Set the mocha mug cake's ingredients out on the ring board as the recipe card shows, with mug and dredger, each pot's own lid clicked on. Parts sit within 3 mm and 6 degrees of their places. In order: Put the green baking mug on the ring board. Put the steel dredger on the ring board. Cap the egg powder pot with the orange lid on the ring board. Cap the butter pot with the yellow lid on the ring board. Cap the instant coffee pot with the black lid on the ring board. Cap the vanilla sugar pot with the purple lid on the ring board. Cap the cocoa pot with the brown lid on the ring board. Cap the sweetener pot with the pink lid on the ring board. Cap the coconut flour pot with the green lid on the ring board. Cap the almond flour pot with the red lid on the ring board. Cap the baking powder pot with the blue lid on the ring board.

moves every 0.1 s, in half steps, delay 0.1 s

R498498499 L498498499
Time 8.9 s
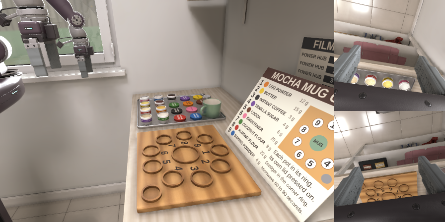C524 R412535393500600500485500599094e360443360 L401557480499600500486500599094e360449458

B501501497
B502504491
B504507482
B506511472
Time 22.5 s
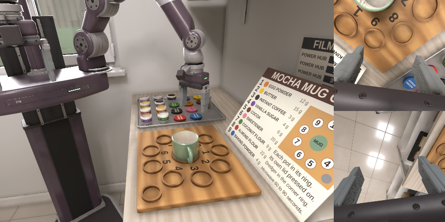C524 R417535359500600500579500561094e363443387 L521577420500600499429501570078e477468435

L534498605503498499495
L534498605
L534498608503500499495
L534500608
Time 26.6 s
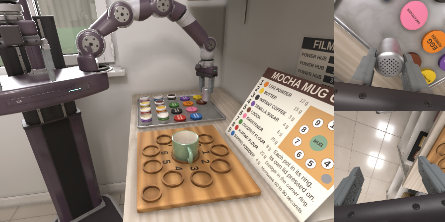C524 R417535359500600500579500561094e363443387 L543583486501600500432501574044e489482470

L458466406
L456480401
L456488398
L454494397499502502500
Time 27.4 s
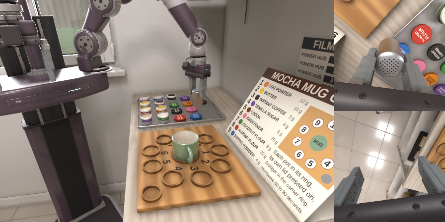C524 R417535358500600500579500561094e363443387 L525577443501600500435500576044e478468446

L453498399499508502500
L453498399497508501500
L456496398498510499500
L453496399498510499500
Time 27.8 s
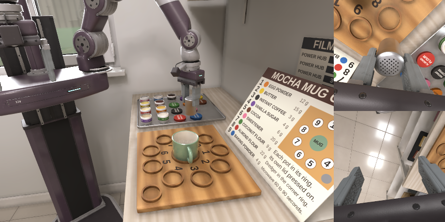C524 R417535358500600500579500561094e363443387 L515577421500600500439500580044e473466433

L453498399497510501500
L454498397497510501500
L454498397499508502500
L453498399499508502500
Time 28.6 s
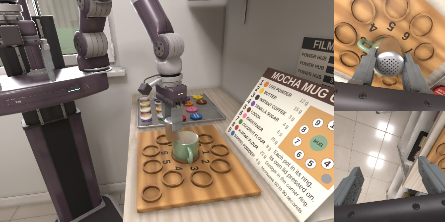C524 R417535358500600500579500561094e363443387 L496577377500600501450500586044e462471410

L455508400
L456518401
L458540411
L464556425
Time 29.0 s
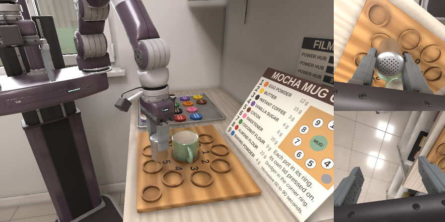C524 R417535358500600500579500561094e363443387 L487580355500600501451500587044e458480397

L477560452
L489554478
L495532493
hold
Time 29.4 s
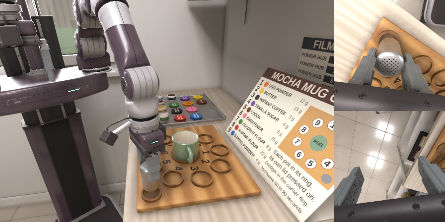C524 R417535358500600500579500561094e363443387 L483593346500600500451500587044e458489391

L499498502
hold
hold
hold
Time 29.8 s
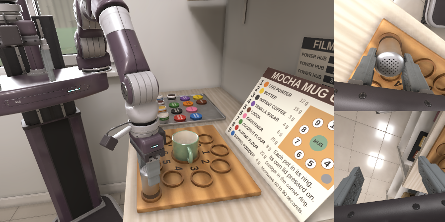C524 R417535358500600500579500561094e363443387 L483593346500600500451500587044e458489391

L499510502
L499520502
L500522500
L500516500500500500500
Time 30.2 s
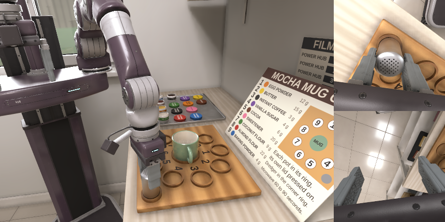C524 R417535358500600500579500561094e363443387 L483597346500600500451500587044e458492390

L499508502
hold
hold
hold
L499498502
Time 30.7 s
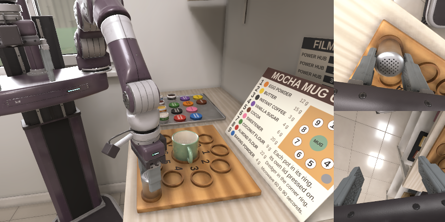C524 R417535358500600500579500561094e363443387 L483597346500600500451500587044e458493390

hold
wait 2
L499498502500500500514
hold
hold
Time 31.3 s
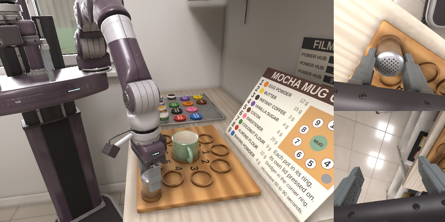C524 R417535358500600500579500561094e363443387 L483597346500600500451500587058e458493390

hold
L499488502
L499462502
L499434506
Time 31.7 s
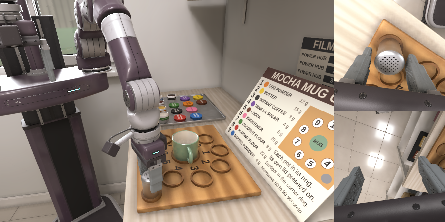C524 R417535358500600500579500561094e363443387 L483594346500600500451500587058e458490391

L502414514500502500500
L507420535500504500500
L516454569500506500500
L521486594502508501500
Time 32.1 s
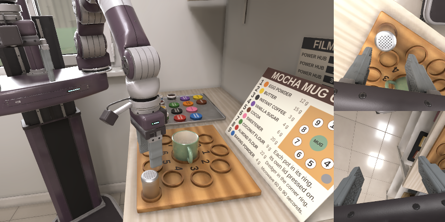C524 R417535358500600500579500561094e363443387 L485579354500600499453501588058e457477399

L525498605502508501500
L526498606503508499500
L524498607503506499500
L522498606500504500503
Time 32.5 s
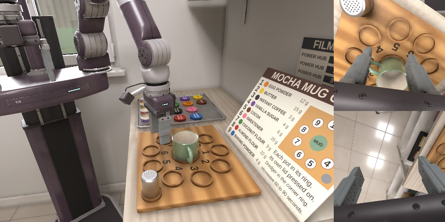C524 R417535358500600500579500561094e363443387 L491579377500600500458500591058e461470410

L525498605
L525498605
L525498605503500499500
L524498607503498499500
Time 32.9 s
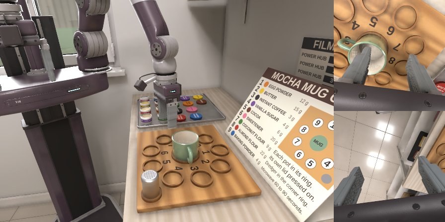C524 R417535358500600500579500561094e363443387 L496579399500600499459501591061e465465423

L524500607503496499500
L525500605503494499500
L523498604503494499500
L522498606503494499503
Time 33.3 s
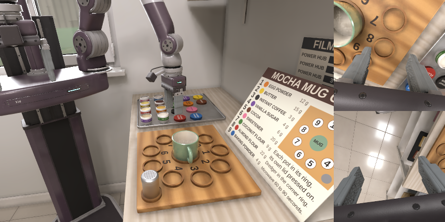C524 R417535358500600500579500561094e363443387 L502579422500600499456501590061e468463435

L524498607503494499500
L525498605503492499500
L525498605503492499500
L525500605503494499500
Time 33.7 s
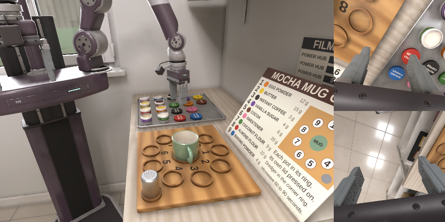C524 R417535359500600500579500561094e363443387 L508579445500600499451501587064e471464448

L522500606503496499500
L522498606503496499500
L525498605
L525498605503498499503
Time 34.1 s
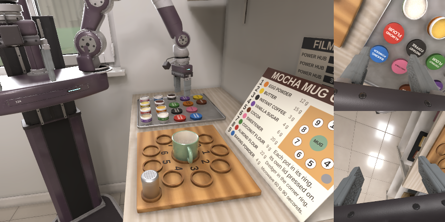C524 R417535359500600500579500561094e363443387 L513579467500600499448501586064e474466461

L525498605
L523498604503502499500
L522500606503504499500
L523502604503506499500
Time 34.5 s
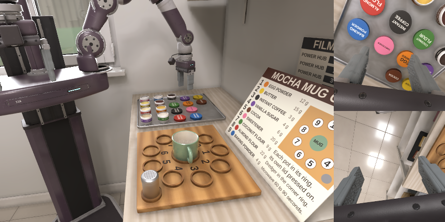C524 R417535359500600500579500561094e363443387 L519579490500600499449500586067e476470474

L522510601503506499500
L520528584501506498500
L509564548
L501586516
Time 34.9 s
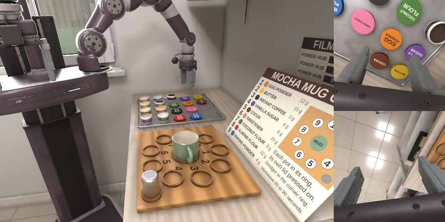C524 R417535359500600500579500561094e363443387 L523587507500600499452501588067e480481484

L499576502
L499552497503500499500
L496524498
hold
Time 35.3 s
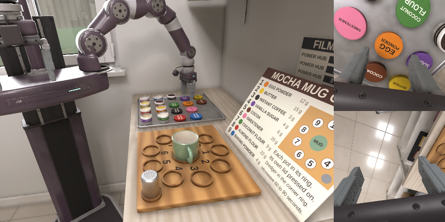C524 R417535359500600500579500561094e363443387 L523599507500600500452500588067e484489486

L498498499
hold
L500508500
L499534497
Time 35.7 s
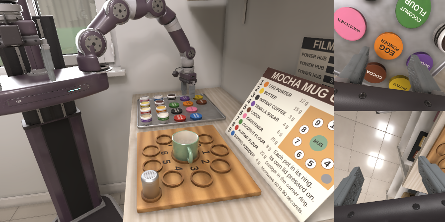C524 R417535359500600500579500561094e363443387 L523600507500600500452500588067e484490486

L499552497500502500500
L498554499
L498540499
L498518499
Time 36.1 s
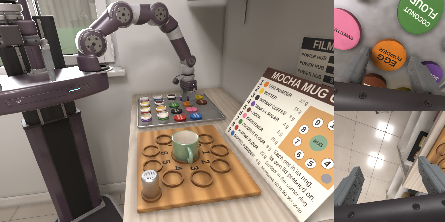C524 R417535359500600500579500561094e363443387 L523611507500600500453500588067e487498487

L498502499
hold
L498498499500500500460
L498498499500500500460
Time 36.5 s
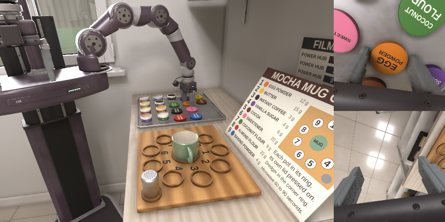C524 R417535359500600500579500561094e363443387 L523611507500600500453500588059e487499487

L498498499500500500490
L498498499500500500490
L498498499500500500490
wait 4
L495474497
L488450492
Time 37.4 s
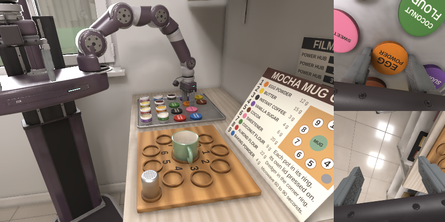C524 R417535359500600500579500561094e363443387 L523610507500600500453500588058e486497487

L470436480500498500500
L450438465
L433456454500498500500
L424476447499496502500
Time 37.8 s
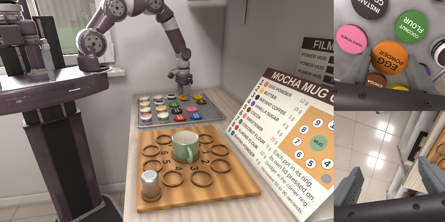C524 R417535359500600500579500561094e363443387 L513598500501600501452500588058e480482483

L421490444
L419496443
L418498444
L422498446
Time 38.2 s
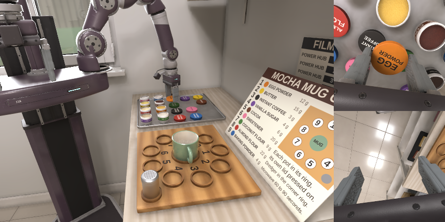C524 R417535359500600500579500561094e363443387 L496597488500600500451500587058e474475477

L435498455
L454498467
L475500483
L489500495
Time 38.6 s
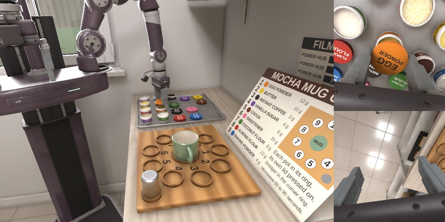C524 R417535359500600500579500561094e363443387 L486597481500600500451500587058e471472474

hold
hold
L500516500
L501534498
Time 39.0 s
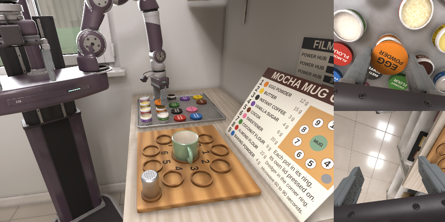C524 R417535359500600500579500561094e363443387 L486598481500600500451500587058e472474475

L501534498
L500524500
L496518500
L496514498
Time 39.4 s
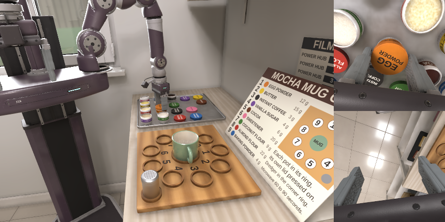C524 R417535359500600500579500561094e363443387 L486605481500600500451500587058e475479476

L496512498
hold
hold
L498478499
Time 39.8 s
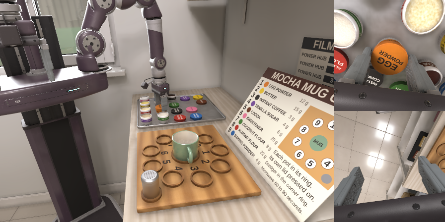C524 R417535359500600500579500561094e363443387 L486605481500600500451500587058e476479476

L500444496
L515424476500504500500
L527430448500510500500
L540456426500514500500
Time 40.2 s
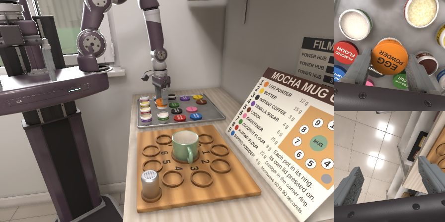C524 R417535359500600500579500561094e363443387 L489592475500600501454500589058e470468468

L549484413497514501500
L556496409497514501500
L555498407498512499500
L553498406498510499500
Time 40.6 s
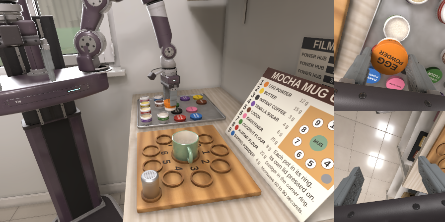C524 R418535359500600500579500561094e363443387 L501590456499600501463499593058e475469455

L553498406496506498500
L552498408496504498500
L552498408
L554496409
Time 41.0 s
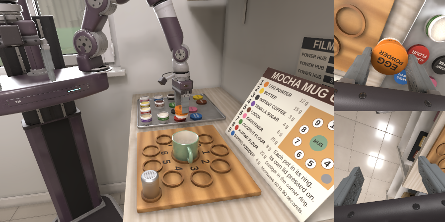C524 R417535359500600500579500561094e363443387 L513590436499600500466499594058e479473442

L554496409
L552498408498496499500
L550498407498494499500
L552498408499494497500
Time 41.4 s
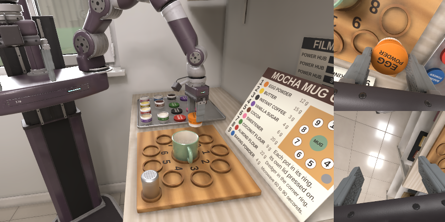C524 R417535358500600500579500561094e363443387 L525590416499600501464499593058e483480431

L551498409499492497500
L551504409498490499500
L548512415498490499500
L536522435498492499500
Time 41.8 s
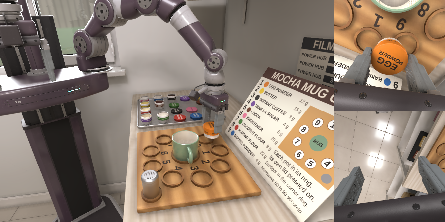C524 R417535358500600500579500561094e363443387 L536592397499600501457499590058e488492421

L522528457
L510516480497498496500
L501502494
hold
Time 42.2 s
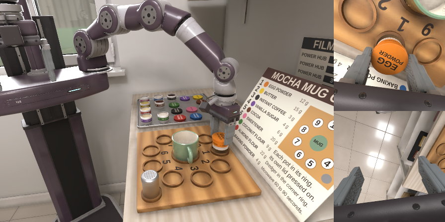C524 R417535359500600500579500561094e363443387 L540596391500600500455500590058e489499418

hold
hold
L497510501
L497520501
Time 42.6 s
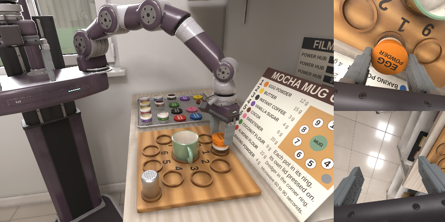C524 R417535358500600500579500561094e363443387 L540597391500600500455500590058e490500418

L497520501
L496514500
L496506500
hold
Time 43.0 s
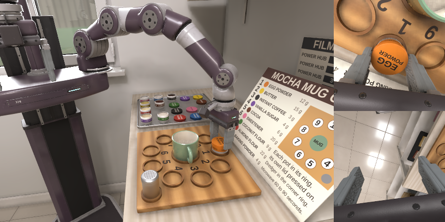C524 R417535359500600500579500561094e363443387 L539601391500600500455500590058e490502417

hold
hold
L497500501500500500510
hold
hold
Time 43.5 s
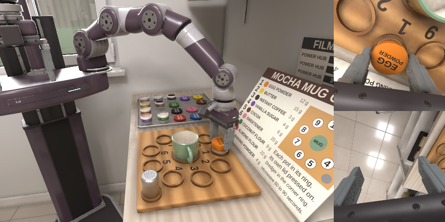C524 R417535358500600500579500561094e363443387 L539601391500600500456500590068e490503417

hold
L497482501
L497452501
L497442523500498500500
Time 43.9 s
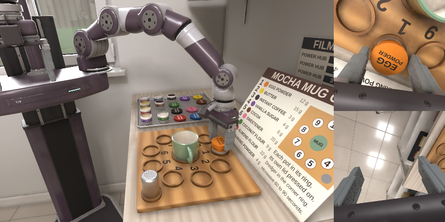C524 R417535359500600500579500561094e363443387 L540598391500600500455500590068e489499418

L497456562500496500500
L498476591500492500500
L500490606501492498500
L499496607503492499500
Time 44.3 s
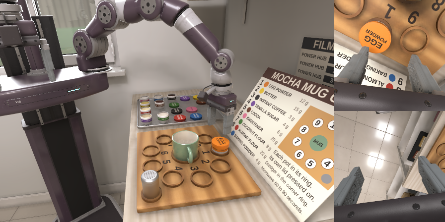C524 R417535359500600500579500561094e363443387 L540591406501600500452501588068e489489428

L499498607503490499500
L499498607503488499500
L497498606503488499500
L499498607503488499500
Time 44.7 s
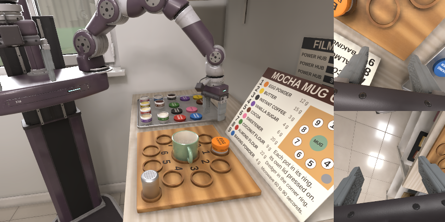C524 R417535358500600500579500561094e363443387 L540590429502600500445501584068e490485441

L499498607503488499500
L499498607503488499500
L499498607503488499500
L498498609504488497500
